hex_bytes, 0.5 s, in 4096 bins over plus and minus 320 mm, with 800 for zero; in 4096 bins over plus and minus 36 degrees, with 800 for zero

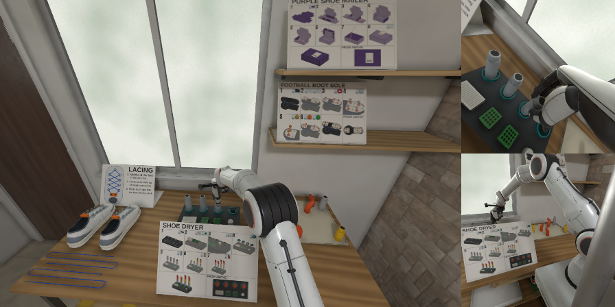R -78 703 757, -1 100 -1, -20 1 98, 30, tips 22 39 177, 35 88 179, 9 91 178, -14 61 79, -31 60 72. Base. Camera 853, 0 46 89, 100 0 0

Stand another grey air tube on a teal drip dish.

7BF7DB6E5800800800A787FB7CB8017FE8537FE7FF8398028017F18238007F781C800800800
